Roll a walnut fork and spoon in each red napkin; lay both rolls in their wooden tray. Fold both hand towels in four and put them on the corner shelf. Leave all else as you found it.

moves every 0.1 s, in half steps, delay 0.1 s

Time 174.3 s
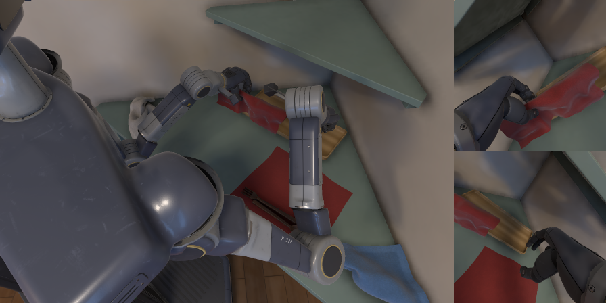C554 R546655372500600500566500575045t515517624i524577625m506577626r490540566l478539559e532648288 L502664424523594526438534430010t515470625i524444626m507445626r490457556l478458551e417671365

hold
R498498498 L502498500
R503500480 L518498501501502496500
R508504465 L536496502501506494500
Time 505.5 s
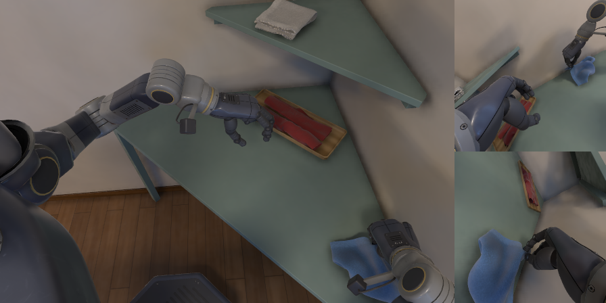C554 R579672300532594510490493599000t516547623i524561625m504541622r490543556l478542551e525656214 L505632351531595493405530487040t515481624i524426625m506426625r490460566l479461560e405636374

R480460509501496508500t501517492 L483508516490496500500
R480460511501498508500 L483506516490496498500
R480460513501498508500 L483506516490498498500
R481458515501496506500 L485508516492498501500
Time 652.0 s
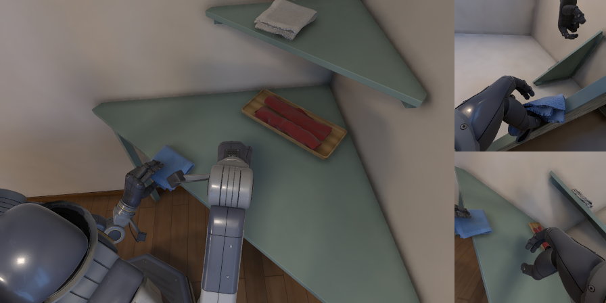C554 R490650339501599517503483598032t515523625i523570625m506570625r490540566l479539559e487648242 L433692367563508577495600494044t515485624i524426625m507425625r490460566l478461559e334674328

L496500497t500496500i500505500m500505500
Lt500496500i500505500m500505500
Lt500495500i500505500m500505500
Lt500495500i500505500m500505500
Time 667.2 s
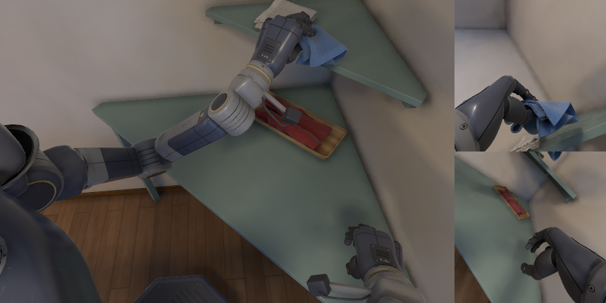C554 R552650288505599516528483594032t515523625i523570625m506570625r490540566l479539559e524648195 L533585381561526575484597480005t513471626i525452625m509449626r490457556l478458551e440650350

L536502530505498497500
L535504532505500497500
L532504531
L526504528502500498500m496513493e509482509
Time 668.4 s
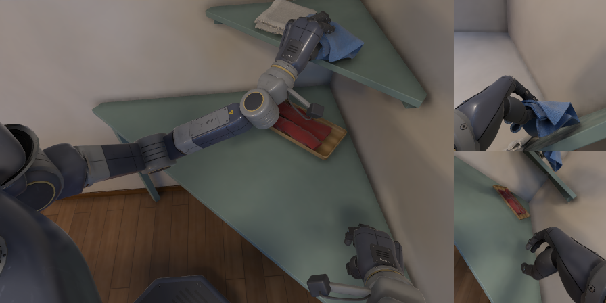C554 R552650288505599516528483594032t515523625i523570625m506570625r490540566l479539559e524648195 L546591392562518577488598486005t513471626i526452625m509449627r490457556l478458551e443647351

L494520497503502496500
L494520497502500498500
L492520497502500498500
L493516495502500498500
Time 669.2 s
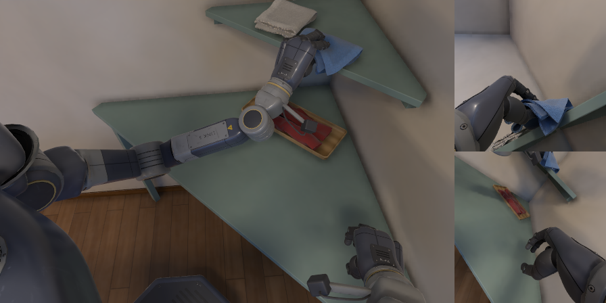C554 R552650288505599516528483595032t515523625i523570625m506570625r490540566l479539559e524648195 L545599391562515577491599489005t513470626i527452625m509449627r490457556l478458551e438652349

L491516494502500498500
L491514494
L491512493
L491512493
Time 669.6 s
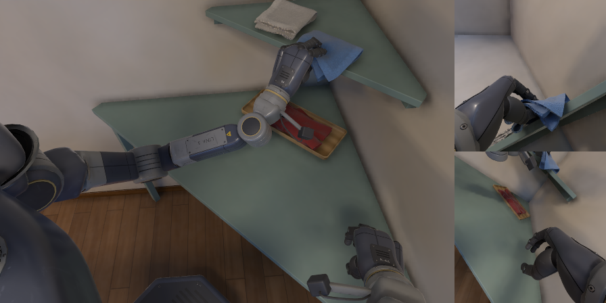C554 R552650288505599516528483595032t515523625i523570625m506570625r490540566l479539559e524648195 L544603389562514577491599490005t513470626i527452625m509449627r490457556l478458551e436654348

hold
hold
hold
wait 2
L498498502
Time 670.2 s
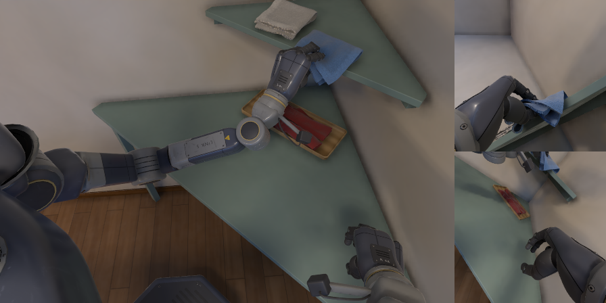C554 R552650288505599516528483594032t515523625i523570625m506570625r490540566l479539559e524648195 L543605388562514577491599490005t513470626i527452625m509449627r490457556l478458551e436655347

L501496504498500502500
L503496507495500505500
L505494509493502505500
L505494509493502503500
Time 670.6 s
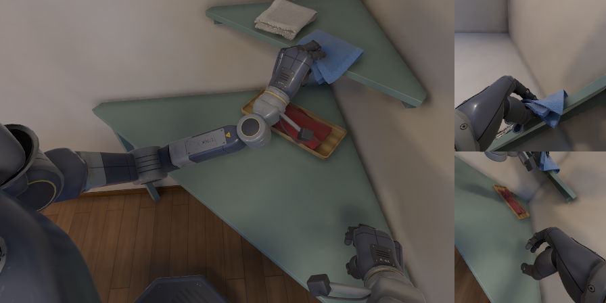C554 R552650288505599516528483594032t515523625i523570625m506570625r490540566l479539559e524648195 L544605389562516577489599488005t513470626i527452625m509449627r490457556l478458551e436654347

L503496507493500505500i494510496
L503496507493500505500
L505494509495500503500
L505494509495500503500
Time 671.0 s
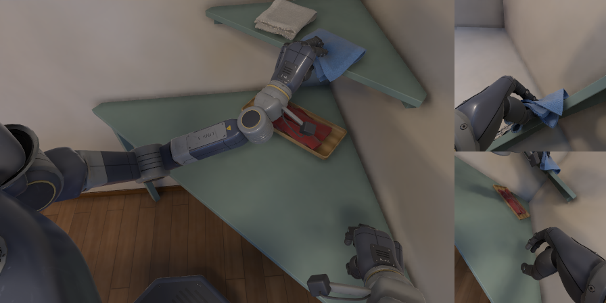C554 R552650288505599516528483594032t515523625i523570625m506570625r490540566l479539559e524648195 L546604391562523575486597482005t513471626i526452625m509449627r490457556l478458551e438653348

L503496509495500505500
L503496509495500505500
L505496509493500503500
L505496509493500503500
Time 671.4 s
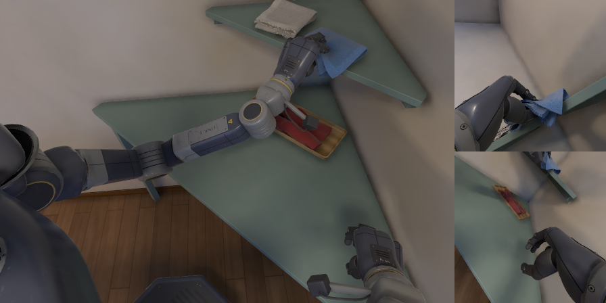C554 R552650288505599516528483594032t515523625i523570625m506570625r490540566l479539559e524648195 L547603393561528574482596479005t513471626i526452625m509449627r490457556l478458551e440651349

L505496509495500505500
L503494509495500503500
L503494509495500503500
L505496509495500503500
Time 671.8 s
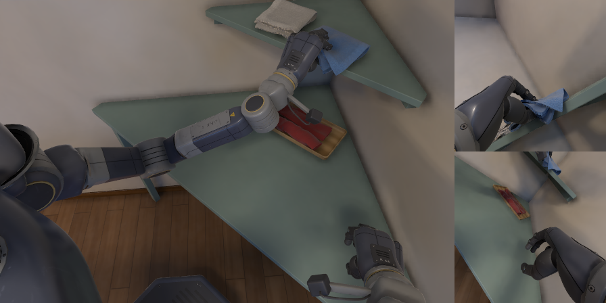C554 R552650288505599516528483594032t515523625i523570625m506570625r490540566l479539559e524648195 L549603395560532573480595475005t513471626i526452625m509449627r490457556l478458551e442649349

L505496509495500503500
L505496507495500503500
L503496507495500503500
L503496509495500503500i495510496
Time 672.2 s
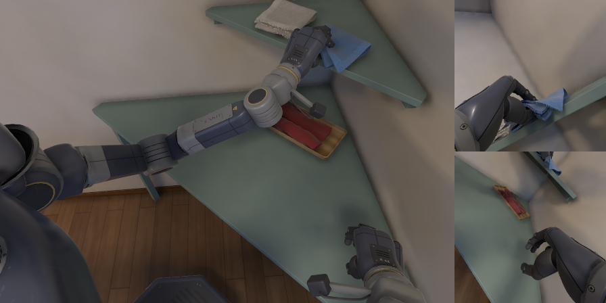C554 R552650288505599516528483594032t515523625i523570625m506570625r490540566l479539559e524648195 L551603397559537572477593472005t513471626i526452625m509449627r490457556l478458551e444646350

L505494509495500505500
L505496509495500503500
L505496509495500503500
L505496509495500503500
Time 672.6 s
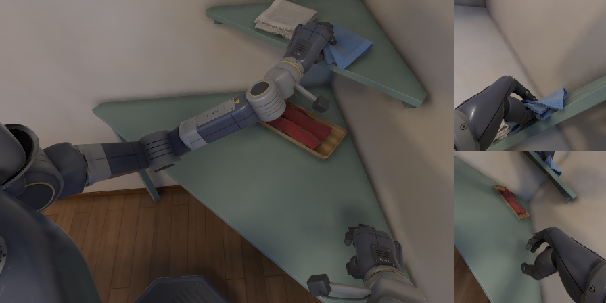C554 R552650288505599516528483594032t515523625i523570625m506570625r490540566l479539559e524648195 L552603399558541571474591468005t513471626i526453625m509449627r490457556l478458551e446644351

L503496507495500503500
L503498509
L505498509498500502500
L505498509
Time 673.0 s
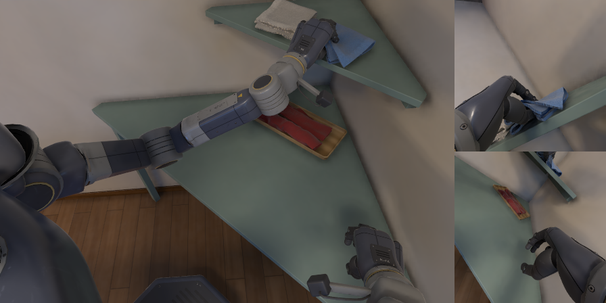C554 R552650288505599516528483594032t515523625i523570625m506570625r490540566l479539559e524648195 L554602400557544569472590466005t513471626i526453625m509449626r490457556l478458551e448642352

L503498509500500502500
L503498509498500502500
L505498509
L505498509
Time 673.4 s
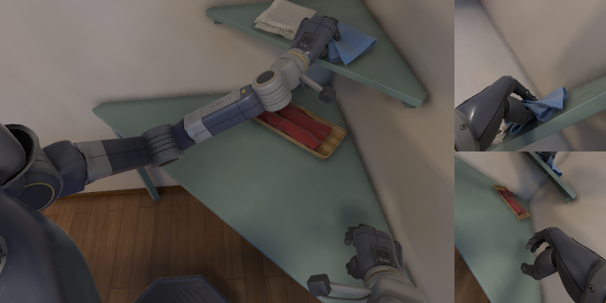C554 R552650288505599516528483594032t515523625i523570625m506570625r490540566l479539559e524648195 L555602403556546569471589464005t513471626i526453625m509449626r490457556l478458551e449640352

L505500509498500502500
L503498507
L503498507
L505498509498500502500
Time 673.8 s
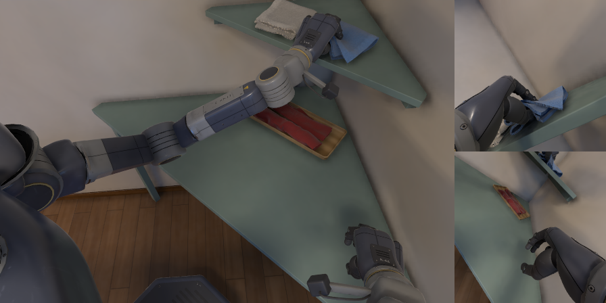C554 R552650288505599516528483594032t515523625i523570625m506570625r490540566l479539559e524648195 L557602404556547568470588463005t513471626i526453625m509449626r490457556l478458551e450638352

L505498509
L505500509
L505500509500500502500
L503498509498500502500
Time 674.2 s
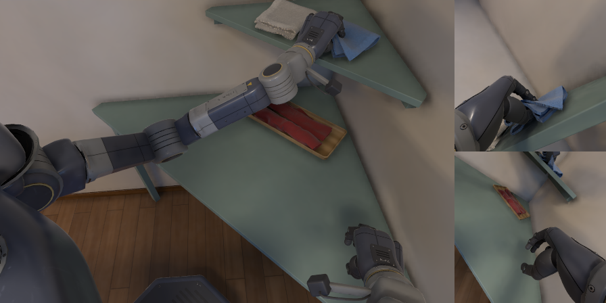C554 R552650288505599516528483594032t515523625i523570625m506570625r490540566l479539559e524648195 L559602406556548568470588462005t513471626i526453625m509450626r490457556l478458551e452636353

L503498509
L503500507
hold
hold
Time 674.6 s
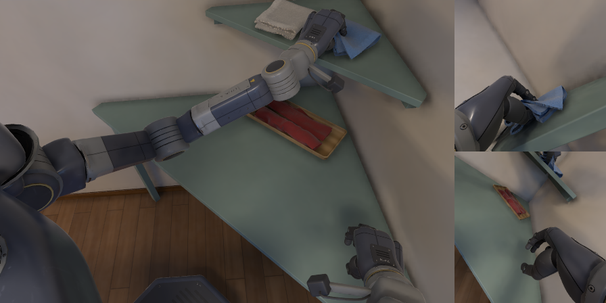C554 R552650288505599516528483594032t515523625i523570625m506570625r490540566l479539559e524648195 L560603408555549567469587462004t513471626i526453625m509450626r490457556l478458551e453634353

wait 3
L498498502500500502500
L499498504
L501498506
L503498507
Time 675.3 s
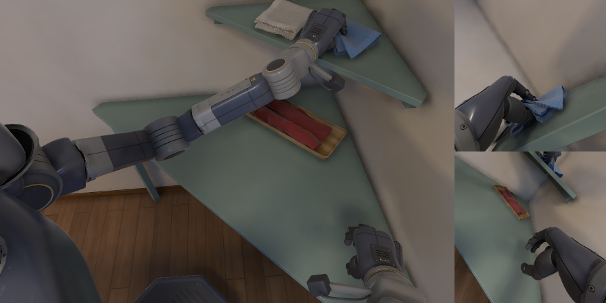C554 R552650288505599516528483594032t515523625i523570625m506570625r490540566l479539559e524648195 L560602408555550567468587462004t513471626i526453625m509450626r490457556l478458551e453634353

L503498507
L501498504i495509496
Lt503478493i496503498m497506495r500501502l500501501
L496498501t502492497i499492501m499494498r500502506l501501503
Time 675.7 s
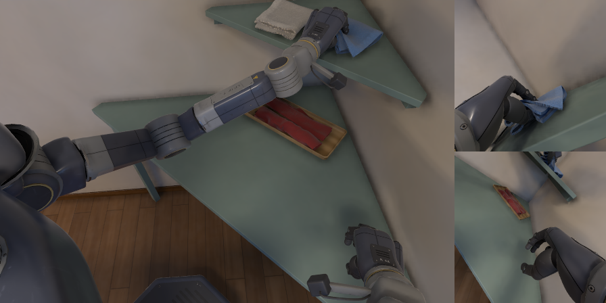C554 R552650288505599516528483594032t515523625i523570625m506570625r490540566l479539559e524648195 L562602410555550567468587461005t513471626i526453625m509450626r490457556l478458551e454632353

Lt502502499i499484502m499484500r500503507l501503506
Lt503505499i500483500m499485499r500501507l501502507
Lt502507499i499483499m498487499r500500505
Lt501504500i499492499m499495500l500500503
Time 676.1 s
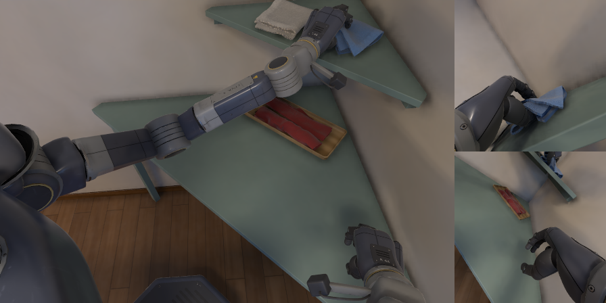C554 R552650288505599516528483595032t515523625i523570625m506570625r490540566l479539559e524648195 L562602410555550567468587461022t515472624i525436626m507434625r490460563l479461557e454632353

Lt500501500i499498499m500499500r500500502
Li500502500m500502500
Li500502500m500502500
hold
Li500501500
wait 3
L499498496
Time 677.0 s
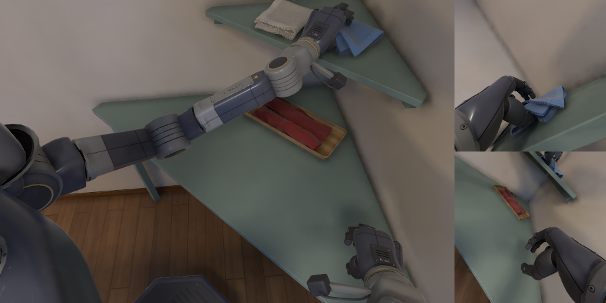C554 R552650288505599516528483594032t515523625i523570625m506570625r490540566l479539559e524648195 L562602410555550567468587461027t515474624i524433625m506433625r490460566l478461559e454632353

L502498490
L502498488
L500498488
L500498488
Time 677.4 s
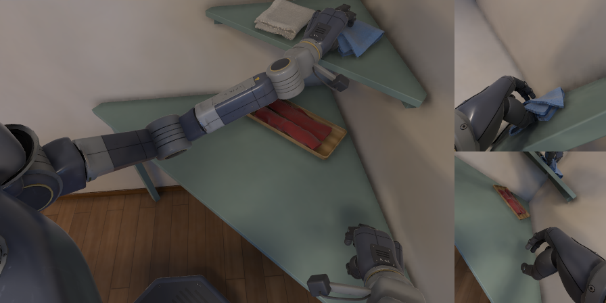C554 R552650288505599516528483594032t515523625i523570625m506570625r490540566l479539559e524648195 L562602408555550567468587461027t515474624i524433625m506433625r490460566l478461559e454632352

L500498490e502496502
L498498490
L496498489
L498498488
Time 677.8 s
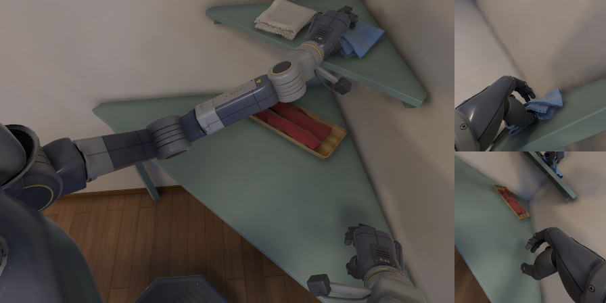C554 R552650288505599516528483594032t515523625i523570625m506570625r490540566l479539559e524648195 L563602406555550567468587461027t515474624i524433625m506433625r490460566l478461559e455632352

L498498488
L496498487
L496500487
L496500489
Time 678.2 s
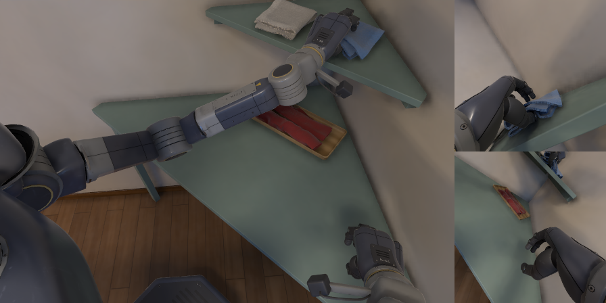C554 R552650288505599516528483595032t515523625i523570625m506570625r490540566l479539559e524648195 L563602403555550567468587462027t515474624i524433625m506433625r490460566l478461559e455633352

L496498489
L494498489
L494498487
L494498489
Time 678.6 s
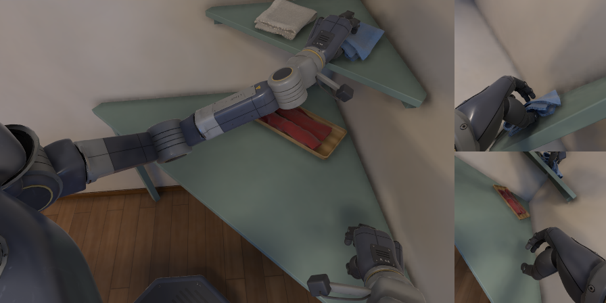C554 R552650288505599516528483595032t515523625i523570625m506570625r490540566l479539559e524648195 L563602401555550567468587461027t515474624i524433625m506433625r490460566l478461559e455634351

L494498489502500498500
L491500491
L491500491
L491498491
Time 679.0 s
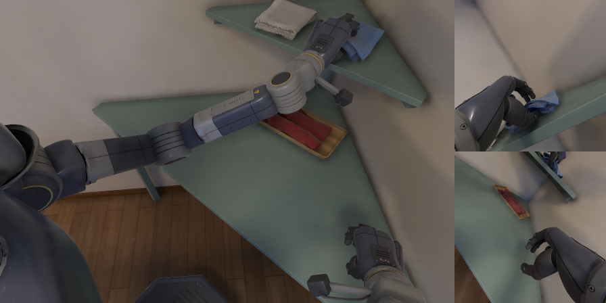C554 R552650288505599516528483594032t515523625i523570625m506570625r490540566l479539559e524648195 L562603398555549568469587462027t515474624i524433625m506433625r490460566l478461559e454636350

L490498488
L490498488
L489498490
L489498492
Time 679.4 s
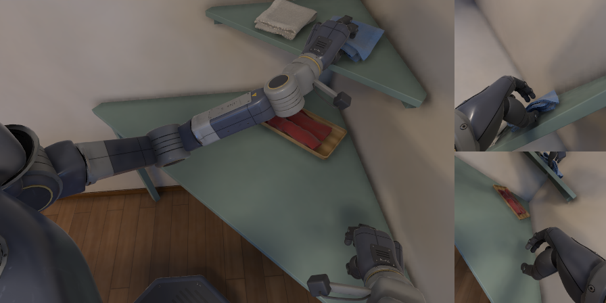C554 R552650288505599516528483595032t515523625i523570625m506570625r490540566l479539559e524648195 L560602396555549568469587462027t515474624i524433625m506433625r490460566l478461559e453637350

L489500492500500498500
L491500491
L491498491
L489496490
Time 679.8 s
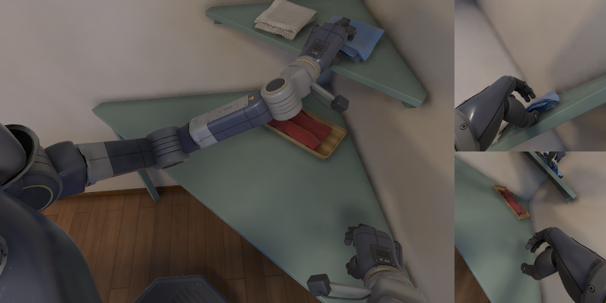C554 R552650288505599516528483595032t515523625i523570625m506570625r490540566l479539559e524648195 L559603395555548568469587462027t515474624i524433625m506433625r490460566l478461559e453639349

L489498490
L489498490
L489500492
L489498492
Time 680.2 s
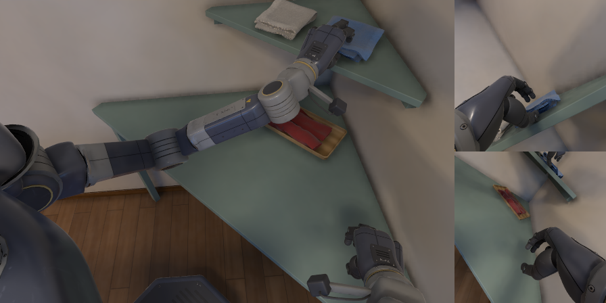C554 R552650288505599516528483594032t515523625i523570625m506570625r490540566l479539559e524648195 L558602392555548568469588463027t515474624i524433625m506433625r490460566l478461559e452640349

L489498490502500498500
L489498490
L489498492
L489498492
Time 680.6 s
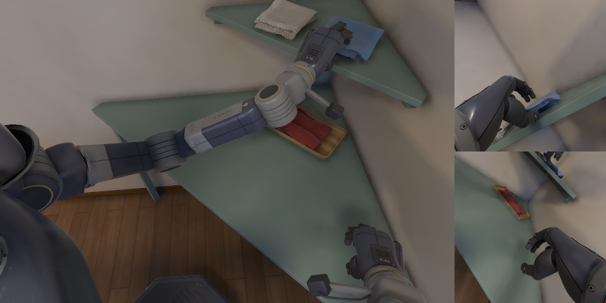C554 R552650288505599516528483595032t515523625i523570625m506570625r490540566l479539559e524648195 L556602390556547568470588463027t515474624i524433625m506433625r490460566l478461559e451642349

L489498492
L489498492
L489498492
L489498490
